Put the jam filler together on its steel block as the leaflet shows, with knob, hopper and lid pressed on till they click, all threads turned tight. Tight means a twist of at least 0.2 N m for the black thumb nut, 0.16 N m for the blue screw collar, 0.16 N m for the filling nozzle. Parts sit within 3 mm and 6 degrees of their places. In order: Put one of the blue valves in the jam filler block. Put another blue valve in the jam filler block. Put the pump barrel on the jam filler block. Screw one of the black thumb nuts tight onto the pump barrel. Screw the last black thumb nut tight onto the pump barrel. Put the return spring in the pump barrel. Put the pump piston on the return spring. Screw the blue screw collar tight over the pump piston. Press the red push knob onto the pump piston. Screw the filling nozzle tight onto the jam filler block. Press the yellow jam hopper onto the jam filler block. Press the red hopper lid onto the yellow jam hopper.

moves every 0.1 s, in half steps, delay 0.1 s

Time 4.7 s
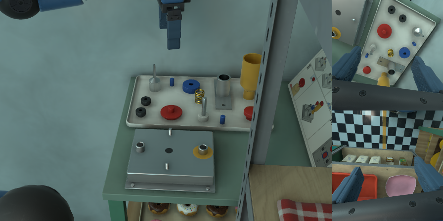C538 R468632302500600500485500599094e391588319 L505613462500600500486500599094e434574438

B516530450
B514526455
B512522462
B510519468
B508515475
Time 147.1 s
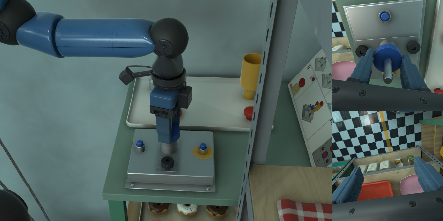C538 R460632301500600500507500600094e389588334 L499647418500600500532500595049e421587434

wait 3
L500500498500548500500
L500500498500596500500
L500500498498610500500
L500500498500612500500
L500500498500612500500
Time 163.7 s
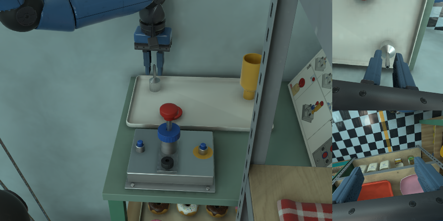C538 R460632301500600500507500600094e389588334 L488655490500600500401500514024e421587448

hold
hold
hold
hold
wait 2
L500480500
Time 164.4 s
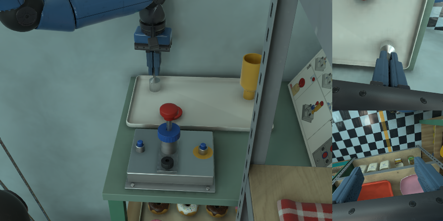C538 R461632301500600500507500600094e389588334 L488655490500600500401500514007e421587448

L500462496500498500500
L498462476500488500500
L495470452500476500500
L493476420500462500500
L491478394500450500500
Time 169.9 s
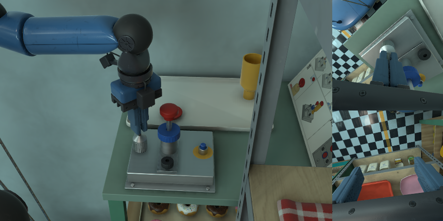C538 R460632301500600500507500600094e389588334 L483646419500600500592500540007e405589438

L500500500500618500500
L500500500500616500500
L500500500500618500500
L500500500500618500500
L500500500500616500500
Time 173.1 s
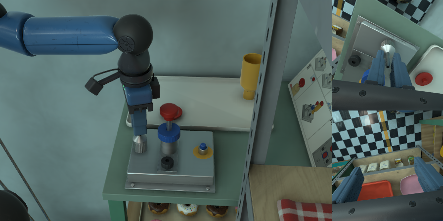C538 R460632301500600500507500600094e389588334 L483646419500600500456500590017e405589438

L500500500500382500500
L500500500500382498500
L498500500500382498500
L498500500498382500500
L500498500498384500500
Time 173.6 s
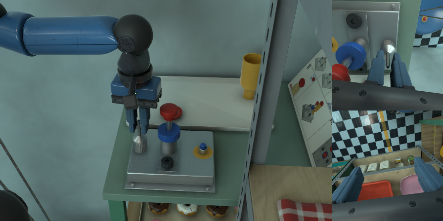C538 R461632301500600500507500600094e389588334 L483646418500600500400500499017e405589438

L500500500500384500500
L500500500500382500500
L500500500500390500483
L500498500500432500500
L500500500500478500500
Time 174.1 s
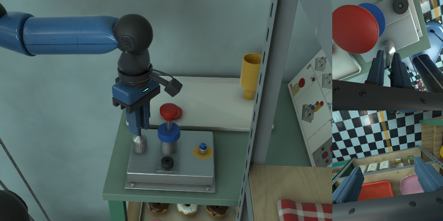C538 R461632301500600500507500600094e389588334 L483646419500600500450500413017e405589438

hold
hold
hold
hold
hold
L500498500500548500500
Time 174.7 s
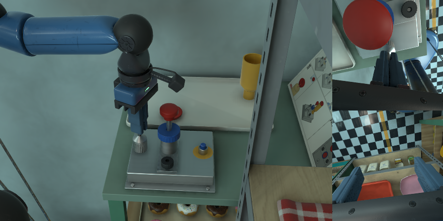C538 R460632301500600500507500600094e389588334 L483646419500600500453500411006e405589438

L500498500500598500500
L500498500500616500500
L500498500500618500500
L500498500500618500500
L500498500500616500500
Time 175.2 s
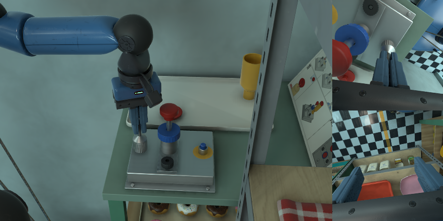C538 R461632301500600500507500600094e389588334 L483646419500600500400500494006e405589438

L500498500500618500500
L500498500500618500500
L500498500500618500500
L500498500500618500500
L500498500500618500500
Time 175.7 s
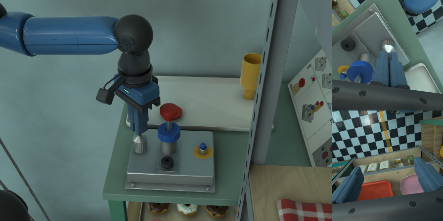C538 R461632301500600500507500600094e389588334 L483646419500600500451500587006e405589438

L500498500500616500500
L500498500500616500500
L500498500500618500500
L500498500500618500500
L500498500500618500500
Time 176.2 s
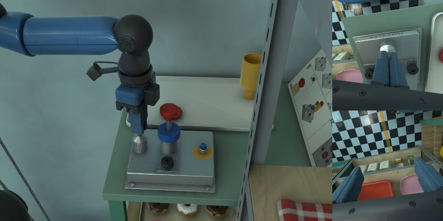C538 R461632301500600500507500600094e389588334 L483646419500600500547500588006e405589438

L500498500500616500500
L500498500500618500500
L500498500500618500500
L500498500500618500500
L500498500500618500500
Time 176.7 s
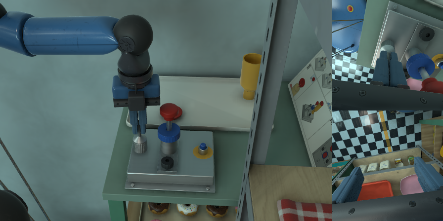C538 R461632301500600500507500600094e389588334 L483646419500600500599500485006e405589438

L500498500500616500500
L500498500500616500500
L500498500500618500500
L500498500500618500500
L500498500500610500511
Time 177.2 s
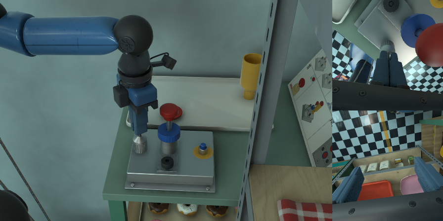C538 R461632301500600500507500600094e389588334 L483646419500600500541500409006e405589438

L500498500500568500500
L500498500500524500500
hold
hold
hold
L498500500500450500500
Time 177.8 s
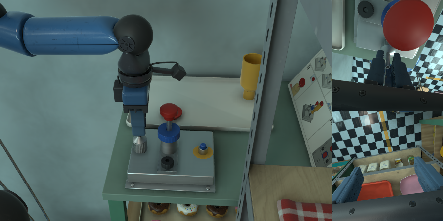C538 R460632301500600500507500600094e389588334 L483646419500600500500500400017e405589438

L498500500500400500500
L500500500500384500500
L500500500500382500500
L500500500500382500500
L500500500500384500500
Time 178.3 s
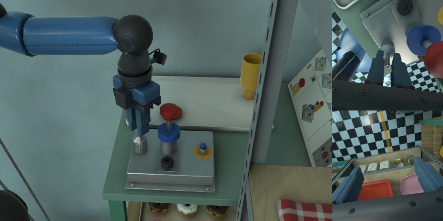C538 R460632301500600500507500600094e389588334 L483646419500600500586500449017e405589438

L500500500500382500500
L500498500500382500500
L500498500500382500500
L500500500500382500500
L500500500500384500500
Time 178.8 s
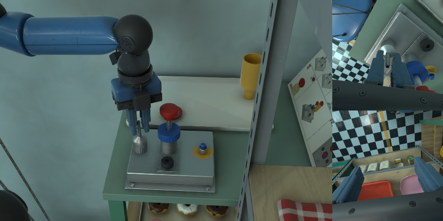C538 R460632301500600500507500600094e389588334 L483646419500600500583500555017e405589438

L500500500500384500500
L500500500500382500500
L500500500500382500500
L500498500500382500500
L500498500500384500500
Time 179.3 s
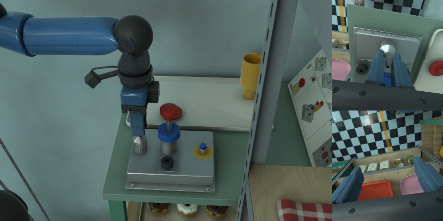C538 R460632301500600500507500600094e389588334 L483646419500600500487500599017e405589438

L500500500500384500500
L498500500500382500500
L498500500500382498500
L500500500500382498500
L500500500498382500500
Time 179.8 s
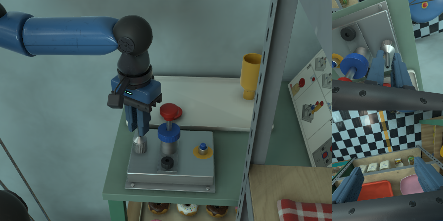C538 R460632301500600500507500600094e389588334 L483646419500600501405500532017e405589438

L500498500498384500500
L500498500500384500500
L500500500500382500500
L500500500500382500500
L500500500500392500483
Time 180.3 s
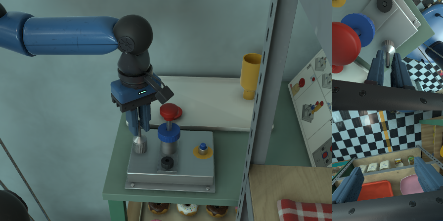C538 R461632301500600500507500600094e389588334 L483646419500600500430500429017e405589438

L500500500500432500500
hold
hold
hold
L500498500500500500500
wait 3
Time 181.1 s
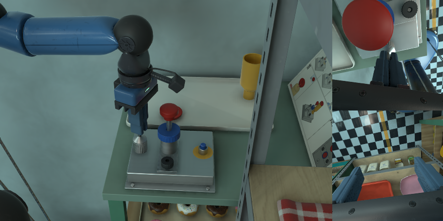C538 R461632301500600500507500600094e389588334 L483646419500600500454500411007e405589438

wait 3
L500498500500550500500
L500498500500600500500
L500498500500616500500
L500498500500616500500
L500498500500616500500
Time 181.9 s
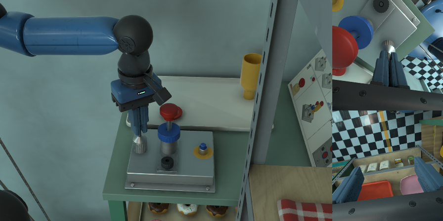C538 R461632301500600500507500600094e389588334 L483646419500600500404500472007e405589438

L500498500500618500500
L500498500500618500500
L500498500500618500500
L500498500500618500500
L500498500500618500500
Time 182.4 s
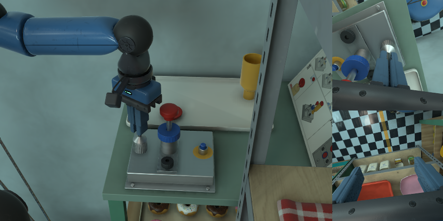C538 R461632301500600500507500600094e389588334 L483646419500600500433500574007e405589438

L500498500500618500500
L500498498500618500500
L500498498500616500500
L500498500500616500500
L500498500500618500500
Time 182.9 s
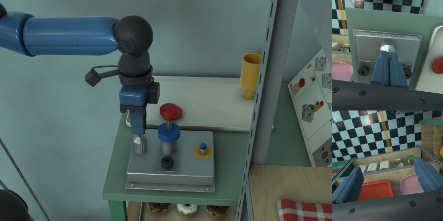C538 R461632302500600500507500600094e389588334 L483647419500600500537500593007e405589438

L500498500500618500500
L500498498500618500500
L500498498500618500500
L500498498500618500500
L500498498500618500500
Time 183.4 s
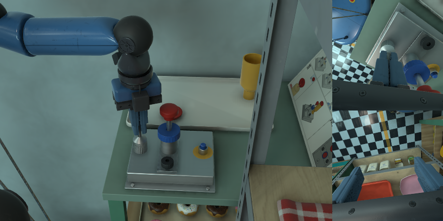C538 R461632302500600500507500600094e389588334 L483647419500600500600500507007e405589438

L500498500500618500500
L500498500500618500500
L500498498500616500500
L500498498500616500500
L500496498500618500500
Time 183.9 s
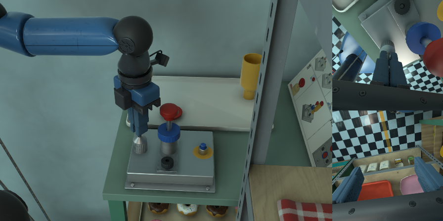C538 R461632302500600500507500600094e389588334 L483647419500600500551500414007e405589438

L500496498500610500511
L500496498500568500500
L500496500500524500500
hold
hold
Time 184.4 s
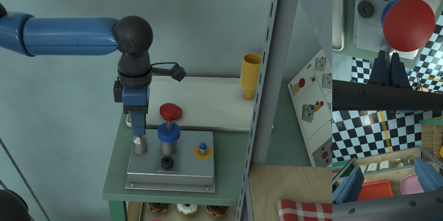C538 R460632301500600500507500600094e389588334 L483646418500600500500500400018e405589438

hold
hold
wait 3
L498502500
hold
hold
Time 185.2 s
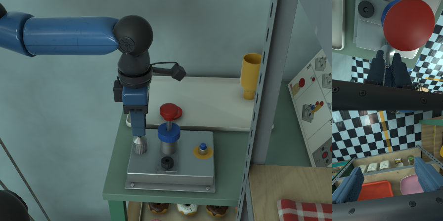C538 R460632301500600500507500600094e389588334 L482647419500600500500500400018e405589438

hold
L500500500500476500526
L500500500500450500500
L500498500500438500500
L500498500500432500500
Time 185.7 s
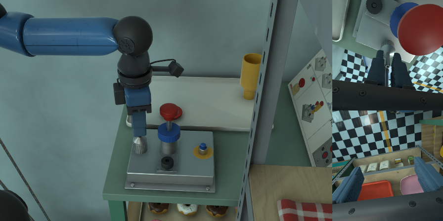C538 R461632301500600500507500600094e389588334 L482647419500600500525500403022e405589438

L500500500500416500500
L500500500500402500500
L500500500500396500500
L500498500500394500500
L500500500500394500500
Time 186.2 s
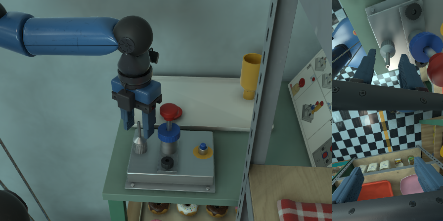C538 R461632301500600500507500600094e389588334 L483647419500600500594500466044e405589438

L500500500500394500500
L500500500500392500500
L500498500500394500500
L500500500500394500500
L500500500500394500500
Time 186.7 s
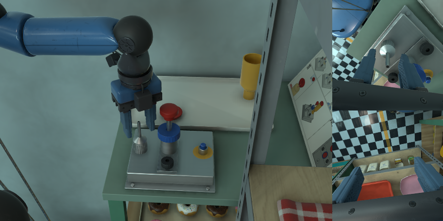C538 R460632301500600500507500600094e389588334 L483647419500600500579500561044e405589438

L500500500500394498500
L500500500500394498500
L500500500498394500500
L500500500498392500500
L500500500500394500500
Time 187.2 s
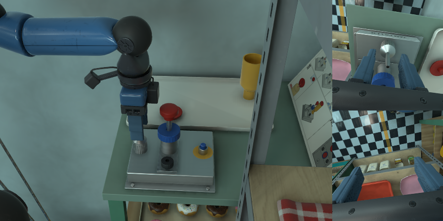C538 R460632301500600500507500600094e389588334 L483647419501600500489500599044e405589438

L498500500502398496500
L500506500510420482500
L500514500520448470500
L498526500524474470500
L498536500520492476500
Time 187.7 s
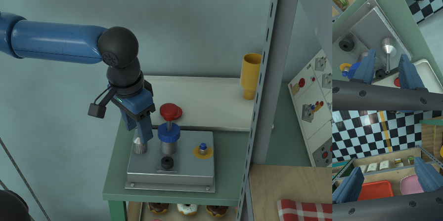C538 R460632301500600500507500600094e389588334 L483650419516597515432500574044e399588440

L500540500512500486500
L500534500504502496460
L500520500500500500460
L500506500498500500460
hold
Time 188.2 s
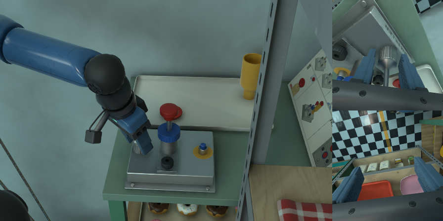C538 R461632301500600500507500600094e389588334 L483657419522595520432500574036e399588441

L498500500500500500464
hold
hold
hold
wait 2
L498500498500534500500
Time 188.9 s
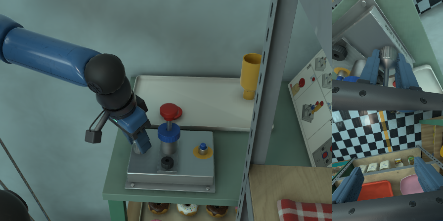C538 R461632302500600500507500600094e389588334 L483657419522595520432500574031e399588441

L498500498500566500500
L498500498500578502500
L498500498500580502500
L498500498500580500500
L498500500500578500500
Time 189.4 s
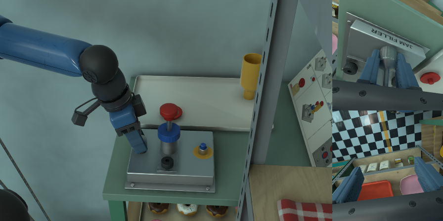C538 R460632302500600500507500600094e389588334 L483657419530595501495500600031e391587442

L498500500500578500500
L498500500502580500500
L498500500502580500500
L498500500500576500500
L498500500502568500500
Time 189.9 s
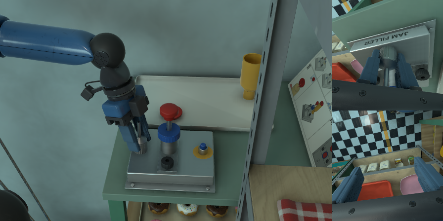C538 R461632301500600500507500600094e389588334 L483657418523595481563500577031e391587439

L498500500502556500500
L498500500500534500500
hold
hold
hold
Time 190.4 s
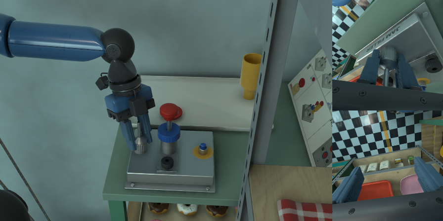C538 R460632302500600500507500600094e389588334 L483657419518595476581500559031e394588438

L500500500500502500513
hold
hold
hold
L500496500
L496478504
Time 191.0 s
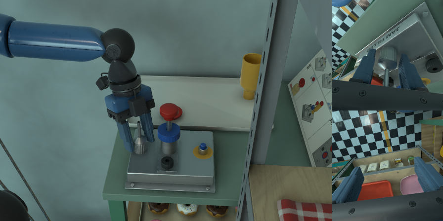C538 R460632301500600500507500600094e389588334 L483657418517595476581500558044e394588438

L492456510
L488430518
L484414524502498500531
L494426526502494500500
L512448528500486502500
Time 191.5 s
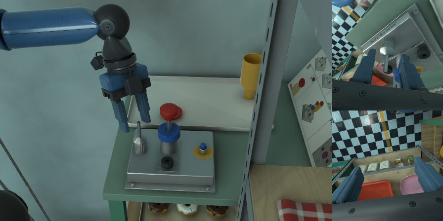C538 R461632301500600500507500600094e389588334 L480643422518595476581500559044e390587438

L548470539500466502500
L581484555500446500500
L601490569500434500500
L611490579500426500500
L615488583500420500500
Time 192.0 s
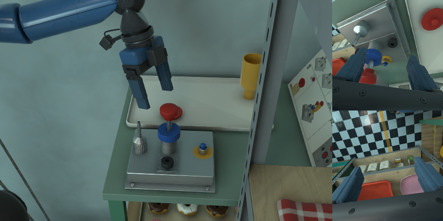C538 R461632301500600500507500600094e389588334 L498634437526596486547500588075e407589438

L615486583502420500500
L615486583502420498500
L613486583502420498500
L611486581500422500500
L611486581500422500500
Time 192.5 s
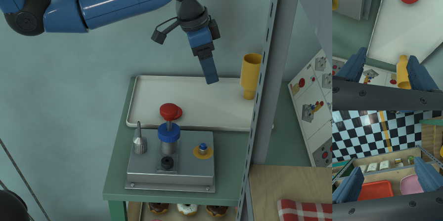C538 R460632301500600500507500600094e389588334 L530631460528596508473500596075e438582443

L601488575502428500500
L587492563502438498500
L558506541502460498500
L530518524500480498500
L510514510
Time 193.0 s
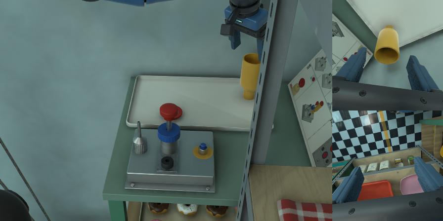C538 R461632302500600500507500600094e389588334 L551630476520596521429500570075e461569448

hold
L498500500502500500500
hold
hold
hold
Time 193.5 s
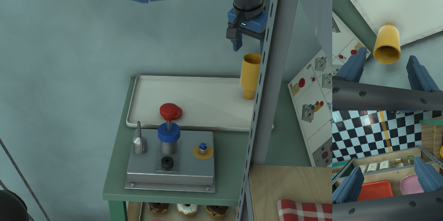C538 R460632301500600500507500600094e389588334 L553632478520595522426500567075e463567449

L500500498
L500500498
L502500498
hold
hold
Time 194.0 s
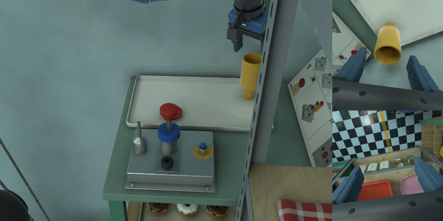C538 R460632301500600500507500600094e389588334 L553632477520595522426500567075e463567449

hold
L500512504498500500500
L502526510
L506536512
L510538512
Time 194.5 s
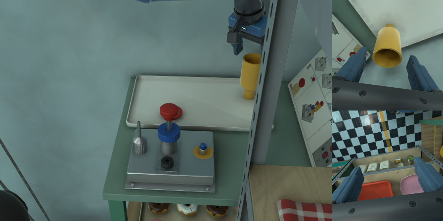C538 R460632301500600500507500600094e389588334 L554637479520596522426500567075e466565450

L508536508
L506528506
L502516504
hold
hold
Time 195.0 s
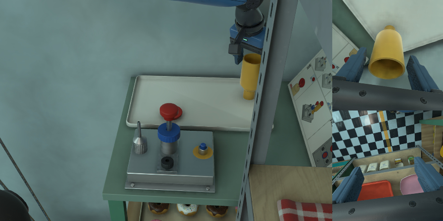C538 R461632301500600500507500600094e389588334 L555644481520596522426500567075e470560452

L500498498500500500460
L500500498500500500460
L500500500500500500460
hold
L500498500500500500460
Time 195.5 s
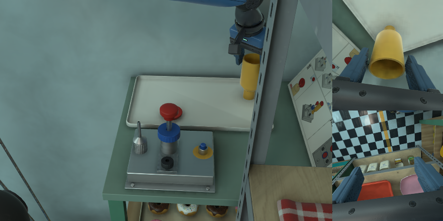C538 R461632301500600500507500600094e389588334 L555644480520596522426500567058e470560452

L500498500500500500490
L500498500500500500490
L500498500500500500490
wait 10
L500498502
hold
hold
hold
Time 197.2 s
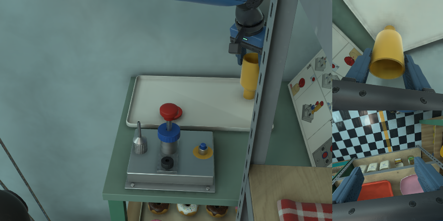C538 R461632301500600500507500600094e389588334 L555644481520596521426500567058e470560452

L500478500
L498458498
L492454486500502500500
L480462468
L463472438500504500500
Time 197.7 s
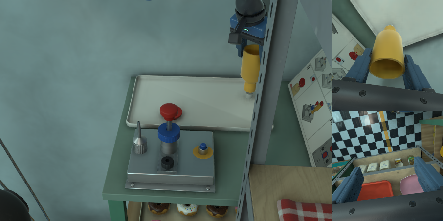C538 R461632302500600500507500600094e389588334 L553635477520596521427500568058e464566449

L449480413500506500500
L439482395500506500500
L433482385500508500500
L431482383500508502500
L431482383500508502500
